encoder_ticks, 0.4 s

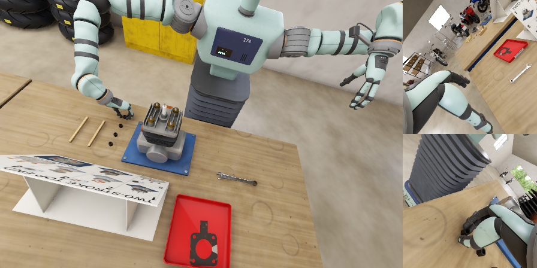R joints 70 90 -99 93 -53 66 47, 379 -397 12, 0 0 -100, -18 98 0, 14, tips 14 25 105, 20 52 105, 5 51 105. L joints 135 112 -88 127 -111 99 -167, 391 329 397, 0 0 -100, -100 0 0, 81, tips 13 10 103, 18 -89 104, 3 -90 105. Torso joints 213. Base. Camera 871 -115 665, -60 8 -79, -14 97 20
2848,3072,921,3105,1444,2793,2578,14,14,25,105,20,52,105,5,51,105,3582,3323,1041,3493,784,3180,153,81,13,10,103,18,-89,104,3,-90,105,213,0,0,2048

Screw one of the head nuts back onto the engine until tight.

2847,3068,921,3103,1442,2794,2574,0,13,32,104,20,44,105,5,43,105,3582,3321,1041,3492,784,3180,154,81,13,10,103,18,-89,104,3,-90,105,212,0,0,2048
